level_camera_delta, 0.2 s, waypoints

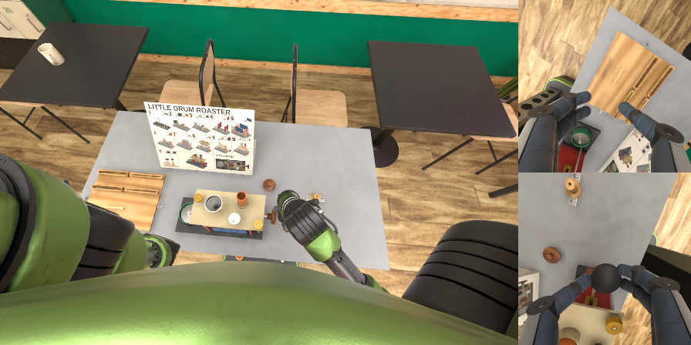R 87 719 164, 0 100 1, 25 1 -97, 35, tips 0 -26 145, 12 25 146, -12 27 146. L -580 661 187, 0 100 0, -32 0 95, 38, tips 0 28 145, 12 -27 146, -12 -27 146. Base. Camera 896, 0 91 41, 100 0 0

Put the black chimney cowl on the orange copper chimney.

R454449515499500500485t500515496i500490497m500487496 L500500500500500500501t500500500i500500500m500500500 B500500500
